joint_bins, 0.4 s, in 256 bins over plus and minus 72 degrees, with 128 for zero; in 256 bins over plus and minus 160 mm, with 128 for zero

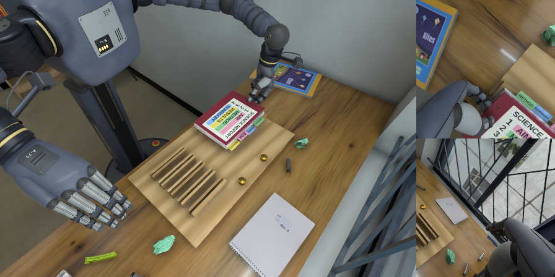R joints 83 94 -68 128 -105 61 -146, 459 -371 265, 18 1 -98, 98 8 18, 96, tips 15 -12 123, 21 106 124, 4 106 125, -13 107 122, -28 104 102. L joints 69 45 -73 87 85 -91 105, 531 192 73, -33 -65 -68, -27 -63 73, 14, tips 15 -33 124, 24 -61 125, 7 -64 125, -10 -42 64, -22 -39 58. Torso joints 705. Camera 714 -415 630, -33 53 -78, 87 50 -3

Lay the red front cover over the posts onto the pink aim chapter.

128 128 128 128 128 128 128 255 128 128 128 128 128 128 128 128 128 128 128 128 128 128 128 128 129 128 127 128 128 126 37 128 128 128 128 130 128 128 129 128 128 129 129 129 128 129 128
